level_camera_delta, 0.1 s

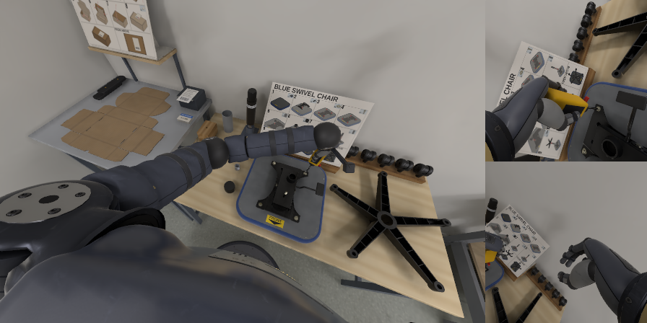R 523 195 222, 1 94 34, 2 -34 94, 17, tips 15 31 124, 23 62 125, 6 63 125, -10 40 66, -21 39 60. L 293 515 371, -12 97 19, -85 0 -53, 33, tips 26 -23 124, 19 -74 126, 4 -69 125, -12 -65 122, -28 -67 109. Base. Head 21 57. Camera 728, 0 84 55, 100 0 0

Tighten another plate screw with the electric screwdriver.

R500500500500500500501t500500500i500500500m500500500r500500500l500500500 L503497500500485499486t485457481i501531490m501512496r500500500l500500500 B500500500 E499500
